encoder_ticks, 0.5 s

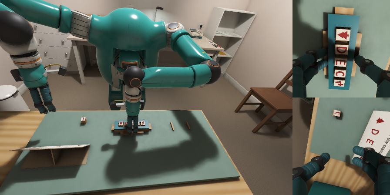R joints 127 89 -101 118 107 -79 30, 433 -287 167, 0 0 -100, 94 35 0, 42, tips 0 -30 146, 12 30 146, -12 29 147. L joints 96 36 -71 102 -99 91 -94, 438 3 44, 1 1 -100, -100 1 -1, 51, tips 0 34 145, 12 -34 147, -12 -34 147. Torso joints 424. Base. Camera 810 -34 504, -76 17 -63, 14 98 11
3491,3064,899,3389,3265,1146,2394,42,0,-30,146,12,30,146,-12,29,147,3144,2456,1246,3209,916,3087,973,51,0,34,145,12,-34,147,-12,-34,147,424,0,0,2048

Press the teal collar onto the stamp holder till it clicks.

3491,3064,899,3389,3264,1146,2394,43,0,-30,146,12,30,146,-12,29,147,3160,2461,1258,3214,935,3101,976,51,0,34,145,12,-33,147,-12,-34,147,424,0,0,2048
